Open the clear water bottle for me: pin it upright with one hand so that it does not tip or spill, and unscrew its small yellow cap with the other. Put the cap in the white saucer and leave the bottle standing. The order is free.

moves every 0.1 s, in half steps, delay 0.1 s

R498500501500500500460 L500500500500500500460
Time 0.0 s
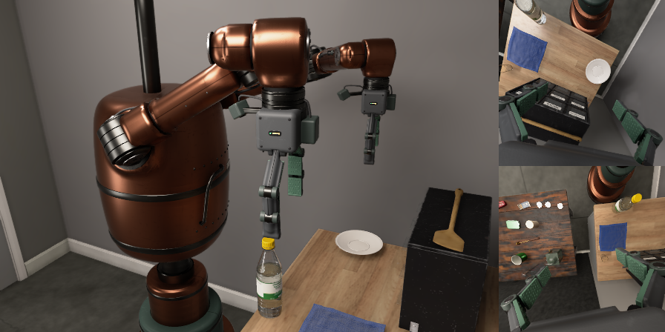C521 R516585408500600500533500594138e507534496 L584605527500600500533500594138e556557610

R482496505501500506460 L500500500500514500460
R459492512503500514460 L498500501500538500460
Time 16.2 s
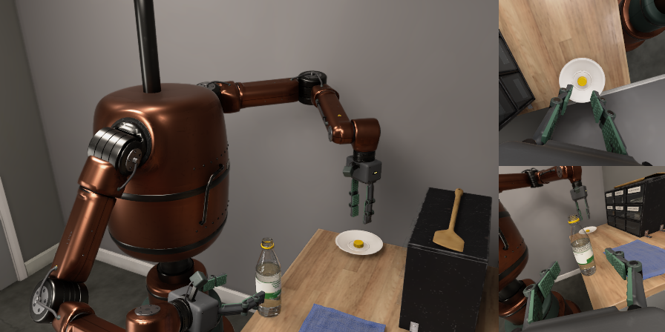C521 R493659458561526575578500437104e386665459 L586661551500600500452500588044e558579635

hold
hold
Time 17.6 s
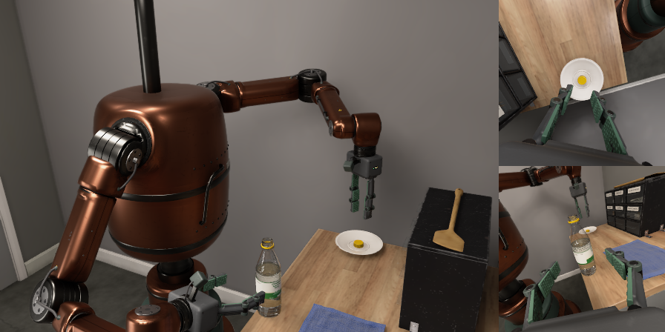C521 R493659458561526575578500437104e386665459 L586659551500600500452500588044e558579635

hold
hold
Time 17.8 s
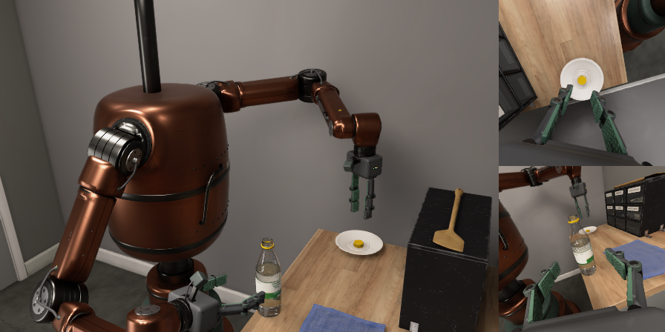C521 R493659458561526575578500437104e386665459 L586659551500600500452500588044e558579635

done
